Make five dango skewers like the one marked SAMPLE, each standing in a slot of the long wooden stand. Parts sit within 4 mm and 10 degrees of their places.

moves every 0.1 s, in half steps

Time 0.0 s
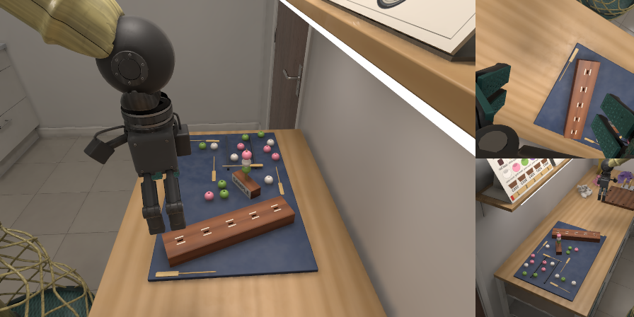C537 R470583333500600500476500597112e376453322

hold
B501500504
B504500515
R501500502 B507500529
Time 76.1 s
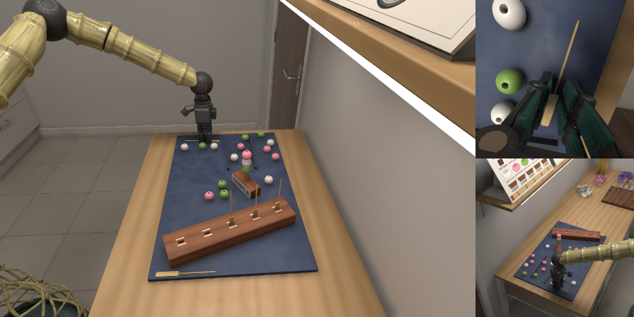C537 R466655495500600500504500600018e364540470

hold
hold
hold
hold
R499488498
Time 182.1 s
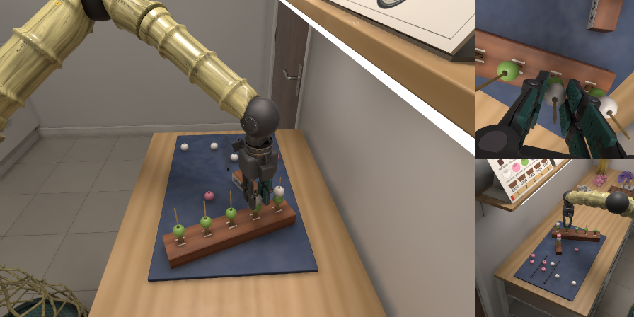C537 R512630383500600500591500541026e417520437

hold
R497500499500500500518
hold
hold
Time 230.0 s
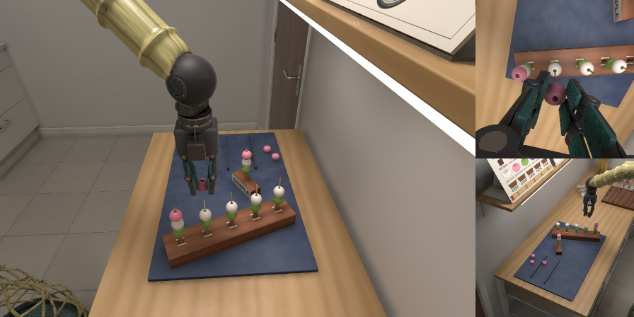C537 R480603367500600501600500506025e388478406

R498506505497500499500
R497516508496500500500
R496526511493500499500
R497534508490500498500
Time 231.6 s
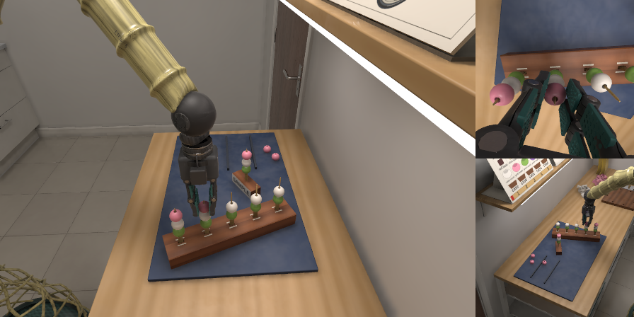C537 R479622369502600494600499507025e397484411

hold
hold
hold
R500490500
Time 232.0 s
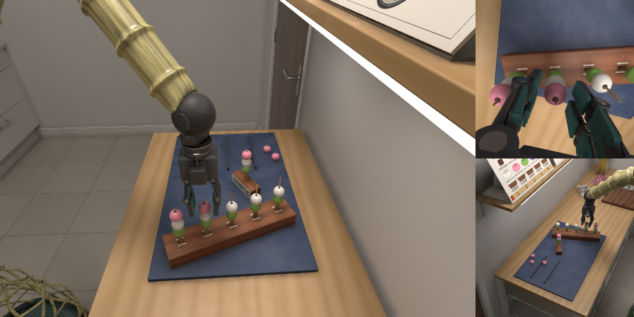C537 R479622369502600494600499506043e397484411

R500476500
R502464508500498500500
R502456519500496500500e469498519
R508458540501490502500e469500524
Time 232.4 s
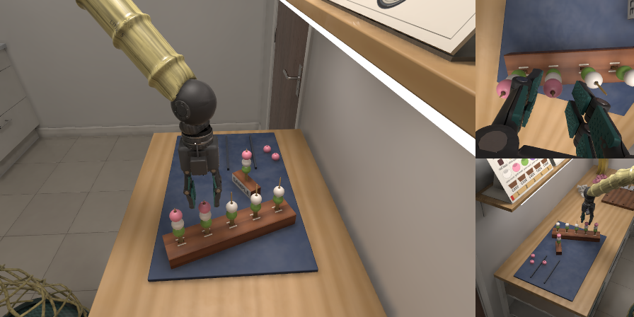C537 R480615371502600494600499508043e393483413

R517466567499480503500e474500519
R523476584499470503500e480500514
R523484589501464502500e489502510
R523488589503462501500
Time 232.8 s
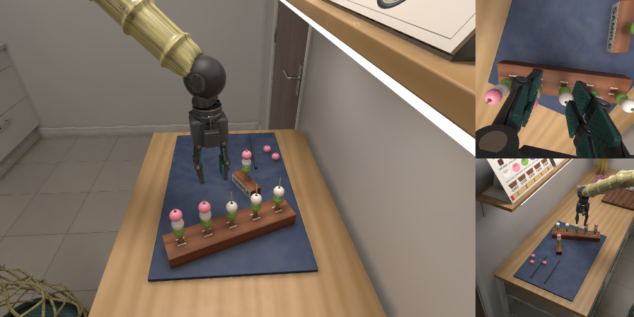C537 R484610388501600494596501528043e388484417

R524492591504462503500
R524496591502462504500
R524500591501460502500
R524502591503460501500
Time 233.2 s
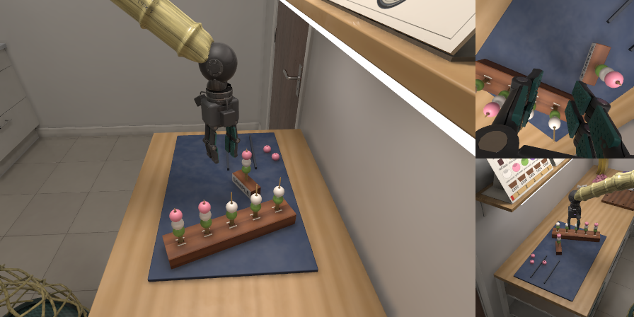C537 R489609408500600495584502555043e389485418

R524504591503462501500
R525508588503462501500
R523514589503462501500
R523518589503460501500
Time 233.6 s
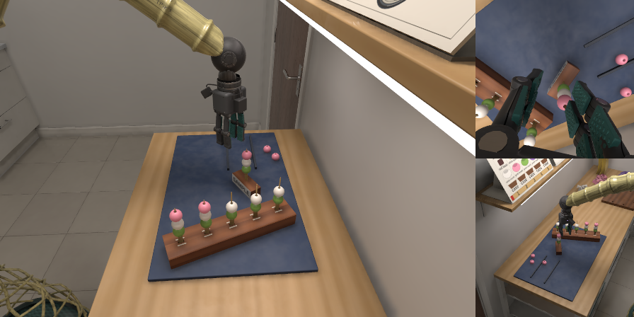C537 R494610425500600496567503574043e394488420

R523522589503460501500
R521528585503462501503e536528514
R522534583503462501500e536532516
R521540581504462500500e542534513
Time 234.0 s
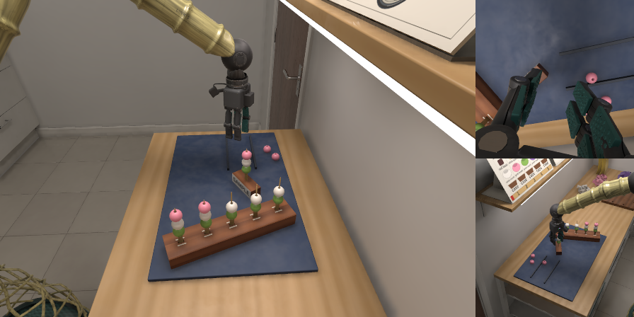C537 R500617446500600497539503592046e401494423

R521548574504462500500
R516556565503462501500
R514564556503464501500
R513564545504470498500
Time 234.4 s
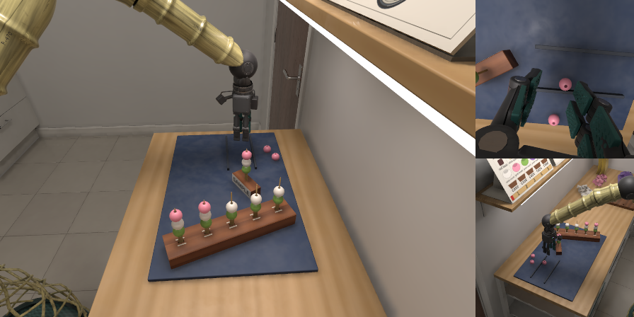C537 R504629461499600498511502599046e411503426

R508564530502476499500
R504558518502484499500
R501550511502492499500
R500538504502496499500
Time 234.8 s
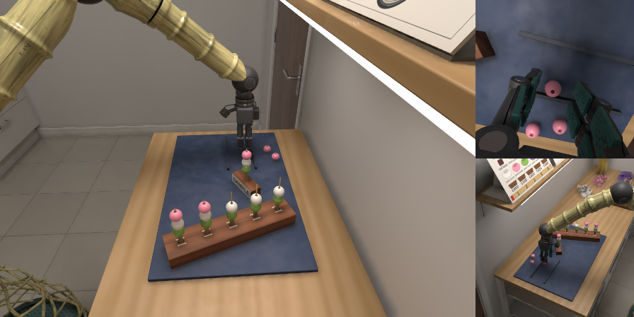C537 R505642466500600499498501600046e417511429

R500524500
R499512498
hold
hold
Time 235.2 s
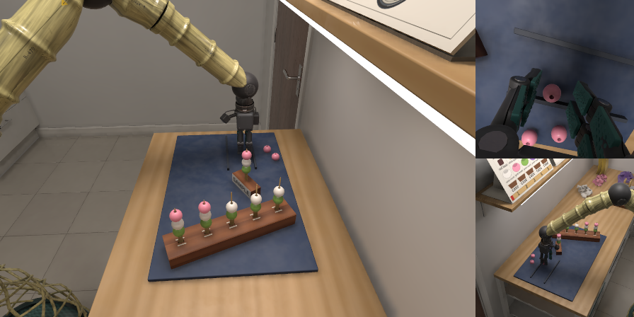C537 R505645466500600500497500600046e419513429

R498498501
hold
R498504501
R499512498
R499522498
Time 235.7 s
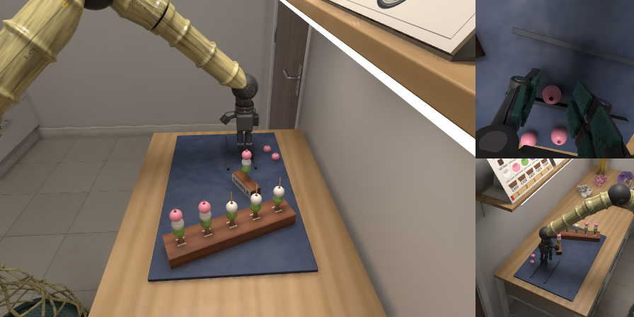C537 R505647466500600500497500600046e419513429

R499532498
R497532499
R498522501
R498510501
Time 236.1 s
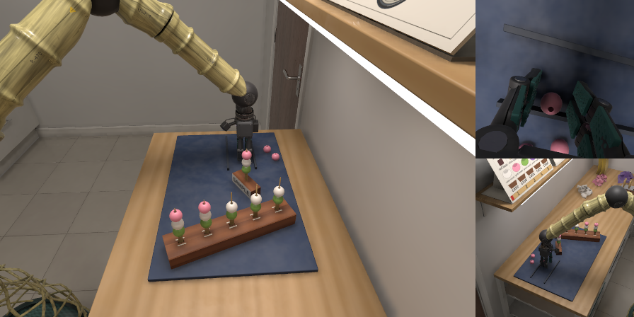C537 R505653466500600500497500600046e421517430

hold
R499498498
R499498498500500500475
hold
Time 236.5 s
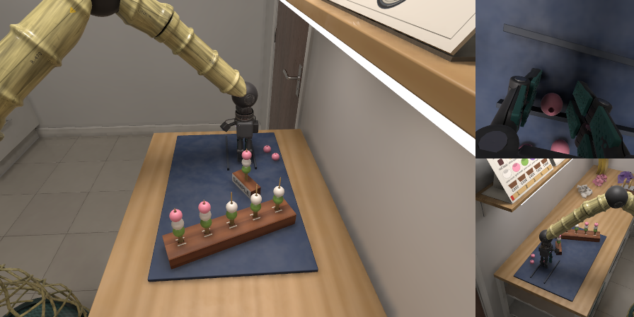C537 R505653466500600500497500600043e422517430

hold
hold
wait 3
R498498501500500500490
hold
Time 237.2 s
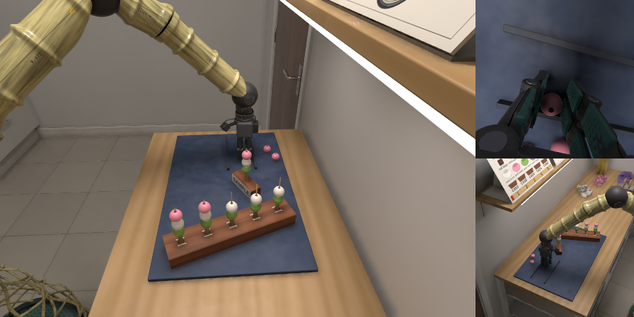C537 R505653466500600500497500600028e422517430

hold
hold
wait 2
R499486498
R499468498
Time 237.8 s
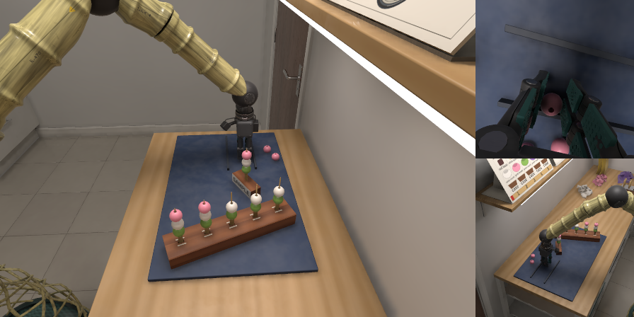C537 R505652466500600500497500600028e421516430

R497440493500504500500
R495418485500512500500
R494404470500520500500e458448483
R494402456500528500500
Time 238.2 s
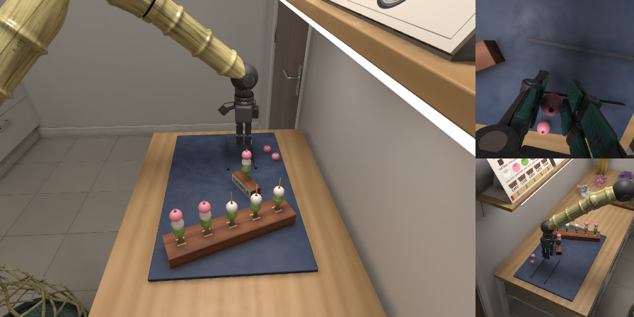C537 R505634461500600500508500600028e415507427

R493408444500532500500
R491416431498534501500
R488426421498534501500
R488432415498534501500
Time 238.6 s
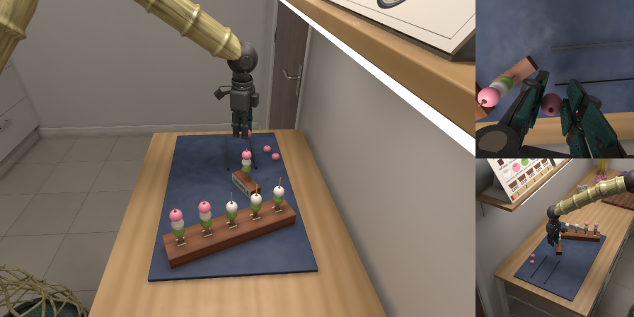C537 R503617446501600501533499594028e406495420

R489440408498534501500
R488446406498532501500
R486452402498532501500
R487458400498534501500e472472478
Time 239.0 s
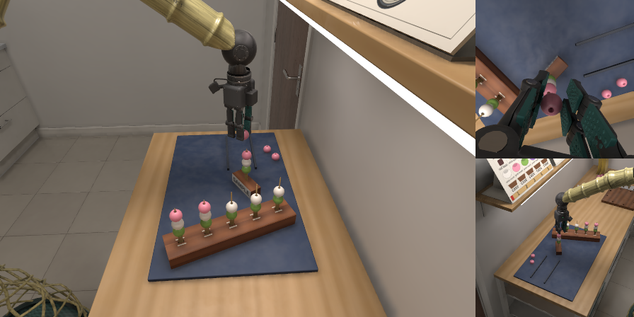C537 R500605425500600501555499583028e399486412

R486464398498534501500e477476480
R486470398498534501500e481478478
R487476395498534501500e485482478
R488480397498532501500e490486480
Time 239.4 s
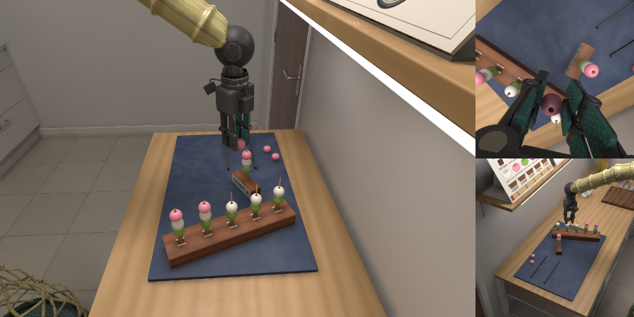C537 R498600406500600501573499569028e394481407

R487488404498528501500e495490485
R489496412498526501500
R489504423498520501500
R492510433498514501500
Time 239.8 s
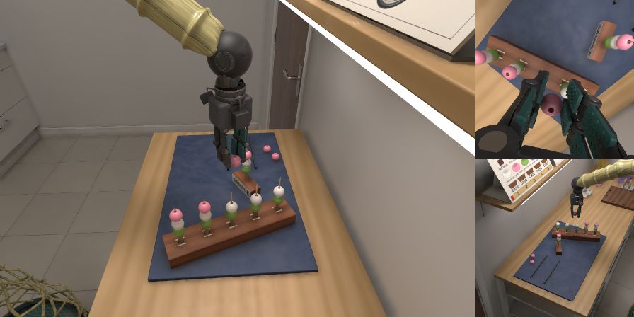C537 R495599385500600501585500553028e394478402

R493516450497508499500
R494522465497504499500
R497520479500502500500
R497514490
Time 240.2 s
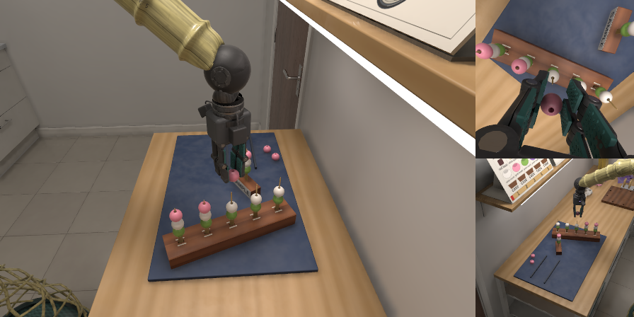C537 R495603378500600500587500550028e397478399

R498506496
hold
hold
hold
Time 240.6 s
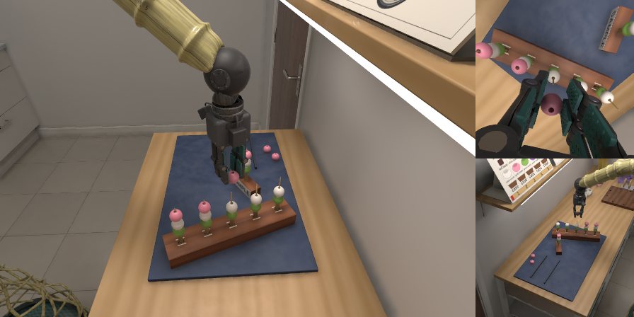C537 R495603378500600500587500550028e398478399

R497508504
R495518507
R495530507
R495538507
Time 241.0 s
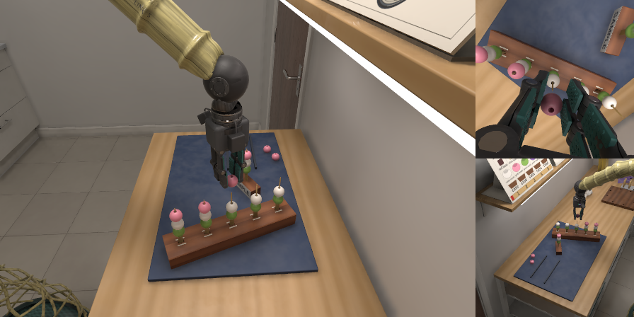C537 R494608379500600500587500550028e399479400

R497536504
R498528501
R498522501
R498520501
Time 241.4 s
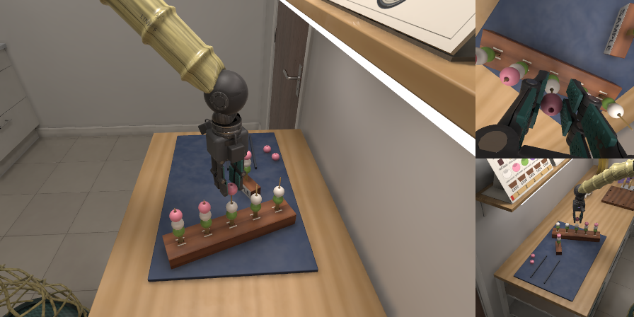C537 R494615380500600500586500550028e402481400

R498530501
R497538499
R497534499
R500522500499500498500
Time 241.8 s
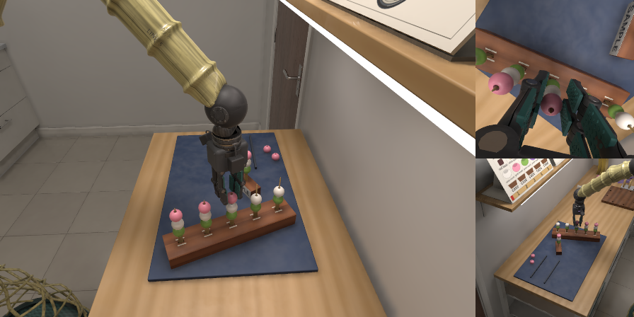C537 R494622380500600500587500550028e407483400

hold
hold
hold
hold
R498500501500500500516
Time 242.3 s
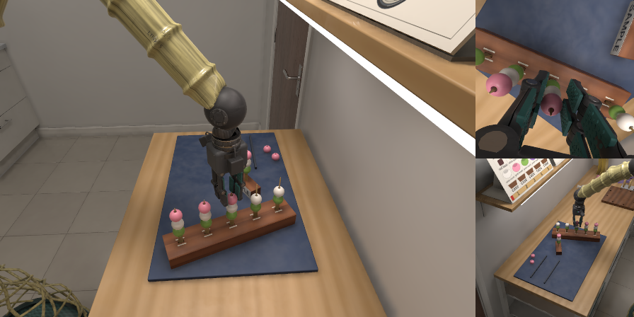C537 R494623380500600500587500550028e407484400

hold
hold
hold
R499492498
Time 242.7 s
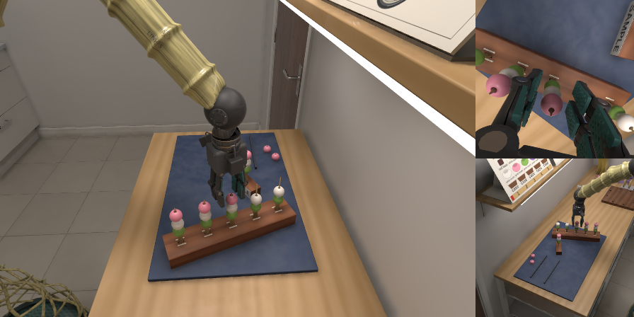C537 R493623380500600500587500550044e407484400

R500480500
R500462504
R502444513
R509440533
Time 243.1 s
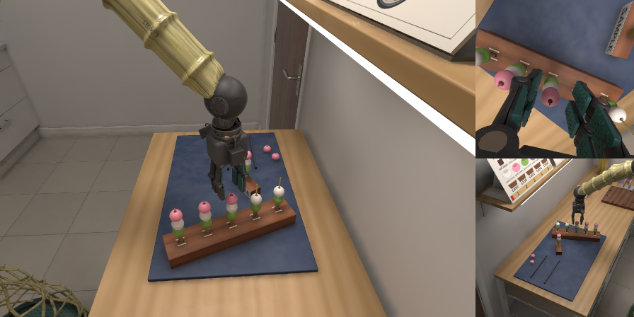C537 R494615381501600500587500550044e403481401

R521448561
R530464585
R536480596
R535492599
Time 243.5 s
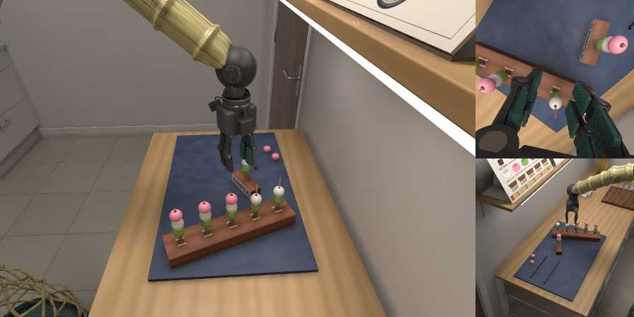C537 R500607397500600499587500550044e399484409

R535498601
R535504601e515540548
R535510601e517544549
R535516601
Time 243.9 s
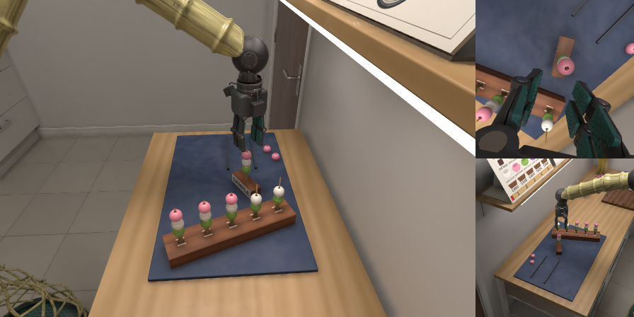C537 R508608419500600499587501550044e402493421

R535518599
R535522599
R535528599
R535534594503500501505
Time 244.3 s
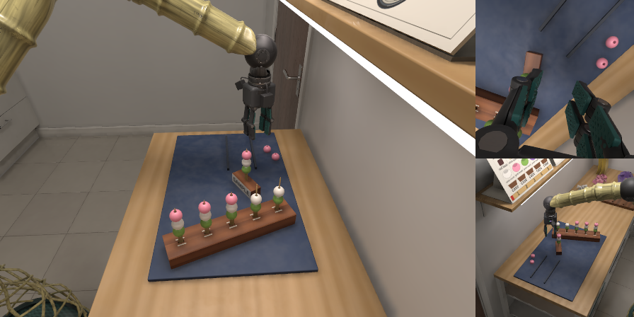C537 R515612441500600499587501550044e407504430

R534540593
R535546590502500499500e532566538
R532552589501500497497e530572539
R529558582e531572532
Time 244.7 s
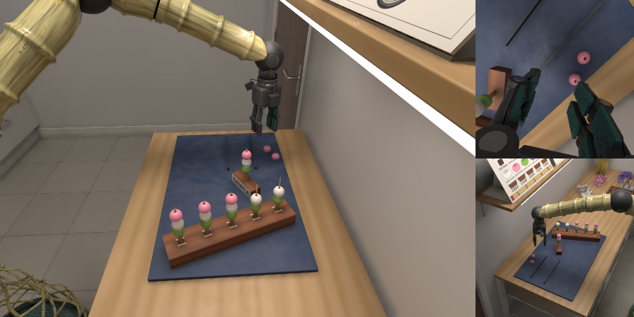C537 R523622461499600499587501550046e415519438

R525564570e533570526
R520566555e530562521
R515564540e526554516
R510556524e520542510
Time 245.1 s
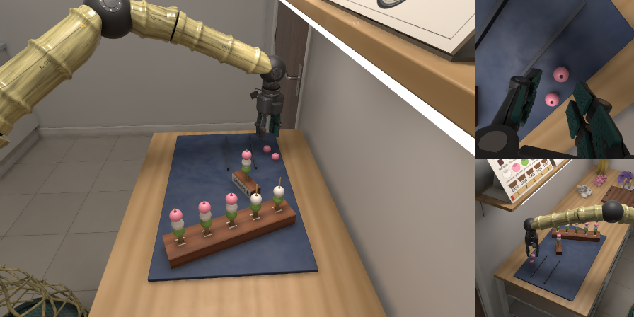C537 R527637474499600499587501550046e421533443

R504546513e514530506
R502534504e511520504
R501520502502500499500e505512502
R498512501e503506501
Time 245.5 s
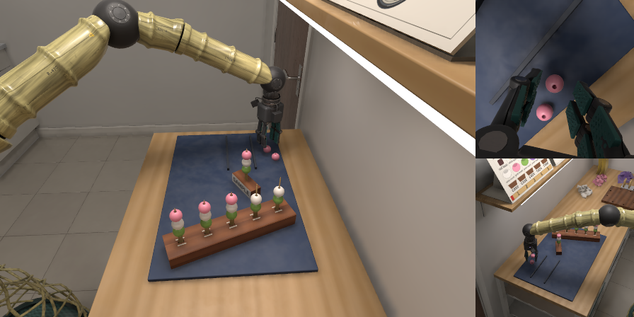C537 R528644476500600499587501550046e423538444

Re501504502
hold
hold
hold
hold
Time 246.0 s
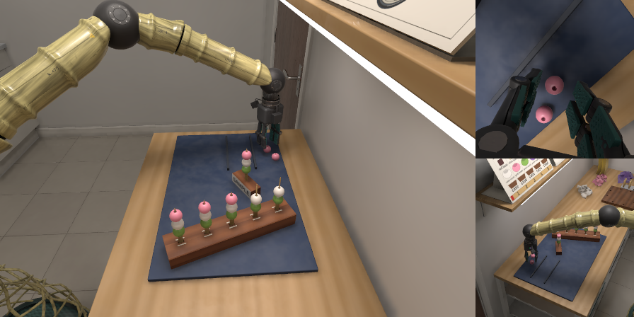C537 R528645476500600500587500550046e423539444

R499506498
R497516499
R497528499
R498534501
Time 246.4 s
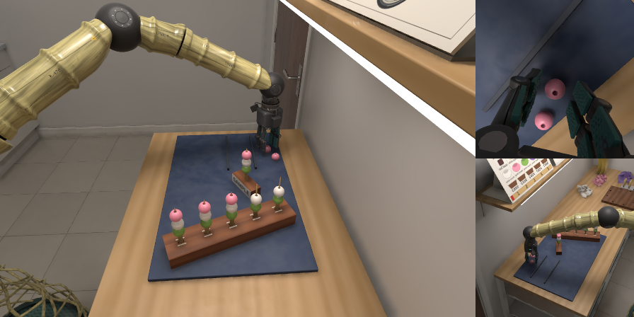C537 R528650476500600500587501550046e424540445

R500528500
R499516498502500499500
R497504499
hold
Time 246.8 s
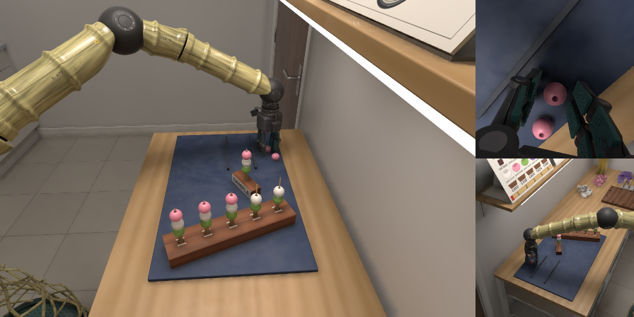C537 R528653476500600500587500550046e425542445

hold
R498500501500500500475
hold
hold
